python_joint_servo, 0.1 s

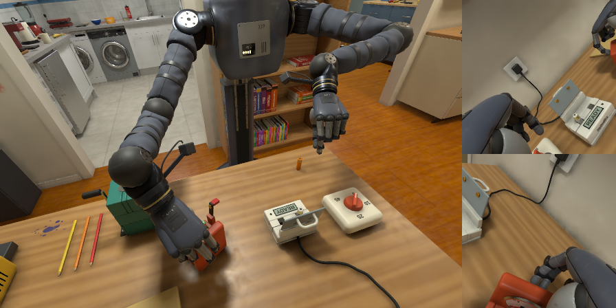R joints 49 31 -15 57 58 -75 -26, 677 -345 81, -7 16 -98, 92 40 0, 31, tips 15 24 124, 24 70 126, 7 70 126, -10 40 65, -21 39 58. L joints 80 32 -92 113 26 -61 73, 566 -4 167, 31 -14 -94, -85 39 -34, 14, tips 15 -26 125, 15 -67 126, 7 -43 74, -10 -40 66, -21 -39 59. Torso joints 687. Camera 922 -329 513, -75 19 -63, 30 95 -7
right.servo_j([0.856, 0.540, -0.259, 0.991, 1.011, -1.310, -0.462])
right.gripper.move(0.031)
right.move_thumb(0.015, 0.024, 0.124)
right.move_index(0.024, 0.070, 0.126)
right.move_middle(0.007, 0.070, 0.126)
right.move_ring(-0.010, 0.040, 0.065)
right.move_little(-0.021, 0.039, 0.058)
left.servo_j([1.394, 0.554, -1.604, 1.967, 0.446, -1.057, 1.280])
left.gripper.move(0.014)
left.move_thumb(0.015, -0.026, 0.125)
left.move_index(0.015, -0.067, 0.126)
left.move_middle(0.007, -0.043, 0.074)
left.move_ring(-0.010, -0.040, 0.066)
left.move_little(-0.021, -0.039, 0.059)
torso.move(0.687)

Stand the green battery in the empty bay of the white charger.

right.servo_j([0.861, 0.546, -0.257, 1.009, 1.012, -1.326, -0.448])
right.move_thumb(0.015, 0.023, 0.124)
right.move_ring(-0.010, 0.041, 0.065)
right.move_little(-0.021, 0.039, 0.059)
left.servo_j([1.394, 0.554, -1.604, 1.967, 0.445, -1.057, 1.280])
left.move_index(0.016, -0.068, 0.126)
left.move_middle(0.007, -0.043, 0.073)
left.move_little(-0.021, -0.040, 0.059)
